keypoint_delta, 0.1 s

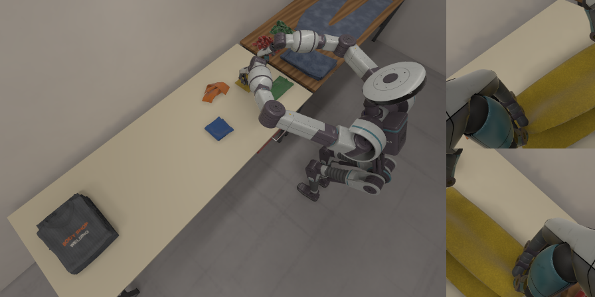R 341 1322 1347, 17 98 -10, -84 19 50, 0, tips 22 52 151, 30 67 153, 6 68 153. L 208 1318 1173, 14 98 -14, 72 -20 -66, 0, tips 21 -49 151, 29 -70 154, 6 -70 153. Base. Camera 2178, 2 90 43, 100 -2 0

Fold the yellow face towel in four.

R498507500522491485515497489t501504498i499497499m500500500 L500510499511495489518496482t501494498i500505498m500500500 B500500500
